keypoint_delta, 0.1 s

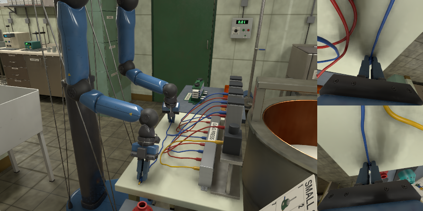R -62 568 697, -11 93 -36, 95 0 -30, 11. L 77 568 1199, 7 93 37, -98 0 20, 11. Base. Camera 584, 0 37 93, 100 0 0

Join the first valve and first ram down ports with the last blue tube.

R501496501511500496490500503 L501498500511500498489500502 B500500500
